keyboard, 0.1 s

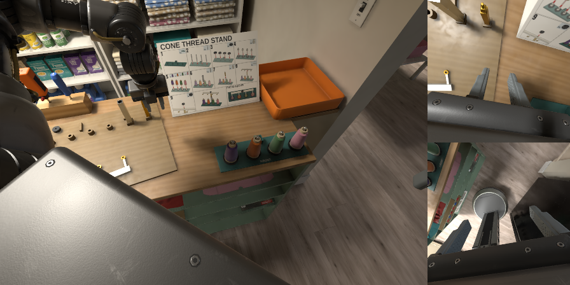R 346 255 90, 0 100 0, 87 0 -49, 110. L -204 492 509, -5 98 19, 96 0 27, 36. Base. Head 29 54. Camera 1524, 0 81 58, 100 0 0

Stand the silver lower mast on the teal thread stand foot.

L> a21 w9 q1
